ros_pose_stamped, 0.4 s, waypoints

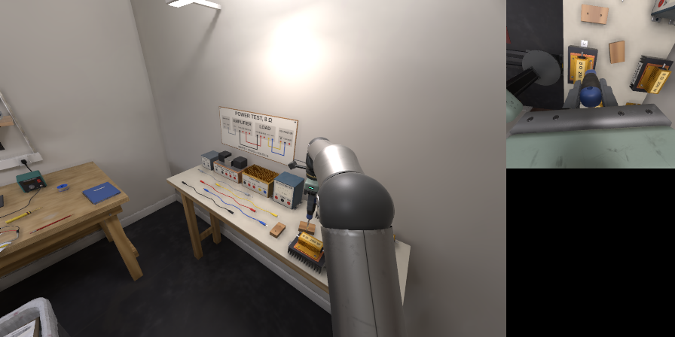R 614 27 227, -1 -2 -100, 94 -33 0, 31. Base. Camera 23 163 684, 87 12 -47, 14 -99 0
pose: {position: {x: 0.6139, y: 0.0268, z: 0.2269}, orientation: {x: 0.815, y: 0.580, z: -0.008, w: 0.006}}
gripper: {position: 0.0310}
base: {forward: 0.0000, left: 0.0000, turn_left: 0.000}

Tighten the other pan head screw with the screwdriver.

pose: {position: {x: 0.6122, y: 0.0259, z: 0.2277}, orientation: {x: 0.453, y: 0.892, z: -0.003, w: 0.007}}
gripper: {position: 0.0216}
base: {forward: -0.0002, left: 0.0001, turn_left: 0.000}
